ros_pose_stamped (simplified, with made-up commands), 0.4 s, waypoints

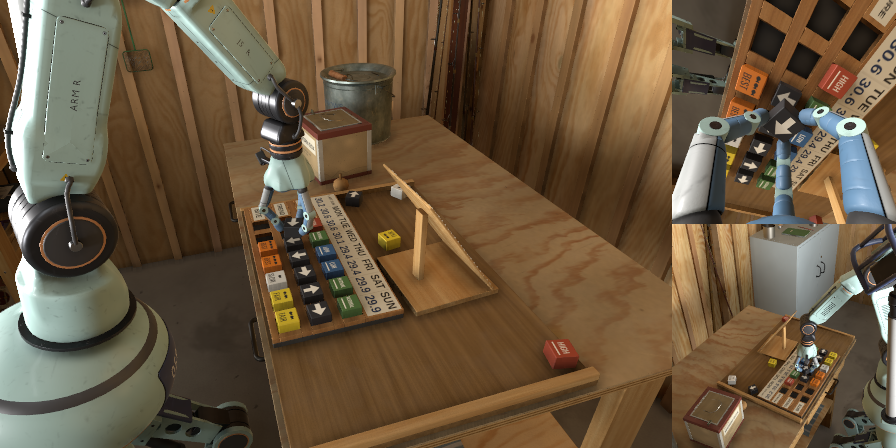R 313 136 102, 0 0 -100, 100 -6 0, 40, tips 0 -28 146, 24 14 146, -24 13 147. Base. Camera 200 -645 586, 21 82 -53, 96 -27 -4
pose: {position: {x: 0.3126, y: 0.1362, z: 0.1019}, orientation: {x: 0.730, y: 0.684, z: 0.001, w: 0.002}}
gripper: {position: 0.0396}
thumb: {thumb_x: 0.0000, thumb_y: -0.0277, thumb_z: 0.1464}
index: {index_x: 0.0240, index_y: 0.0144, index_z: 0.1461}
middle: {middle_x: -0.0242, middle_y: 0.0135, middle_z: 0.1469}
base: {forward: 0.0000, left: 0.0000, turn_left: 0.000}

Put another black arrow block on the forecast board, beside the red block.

pose: {position: {x: 0.3118, y: 0.1961, z: 0.0910}, orientation: {x: 0.614, y: 0.789, z: 0.002, w: -0.001}}
gripper: {position: 0.0250}
thumb: {thumb_x: 0.0000, thumb_y: -0.0238, thumb_z: 0.1451}
index: {index_x: 0.0194, index_y: 0.0127, index_z: 0.1446}
middle: {middle_x: -0.0182, middle_y: 0.0102, middle_z: 0.1447}
base: {forward: -0.0002, left: 0.0000, turn_left: 0.000}
